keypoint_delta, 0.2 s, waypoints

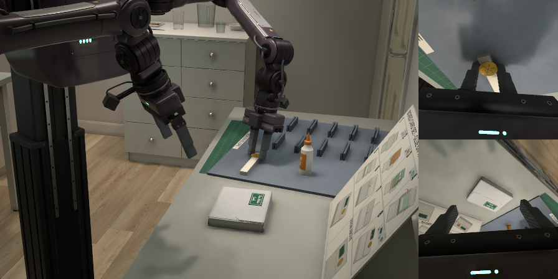R -58 397 1034, 35 92 18, -46 0 89, 110. L 143 572 1404, -15 98 -14, 69 0 -73, 32. Base. Camera 600, 1 36 93, 100 -2 0

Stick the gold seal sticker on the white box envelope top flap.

R500500499500500501500500501 L512501511457493503500493457 B500500500
